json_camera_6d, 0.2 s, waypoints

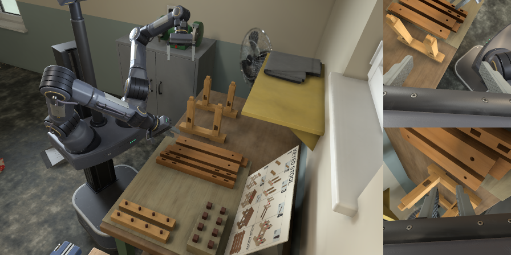R -78 27 1205, 65 32 69, -75 42 51, 28. L -54 -345 1313, -2 100 1, -100 -2 -7, 110. Base. Camera 928, 5 -78 -62
{"right": {"position": [-0.078, 0.027, 1.205], "rotation": [0.130, 0.850, -0.511, -0.749, 0.422, 0.511], "gripper": 0.028}, "left": {"position": [-0.054, -0.345, 1.313], "rotation": [0.067, 0.012, -0.998, -0.998, -0.016, -0.068], "gripper": 0.110}, "base": [0.000, 0.000, 0.000]}

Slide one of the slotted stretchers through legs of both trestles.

{"right": {"position": [-0.084, 0.037, 1.207], "rotation": [0.142, 0.742, -0.656, -0.697, 0.545, 0.466], "gripper": 0.028}, "left": {"position": [-0.054, -0.345, 1.313], "rotation": [0.073, 0.015, -0.997, -0.997, -0.015, -0.074], "gripper": 0.110}, "base": [0.000, -0.001, -0.001]}
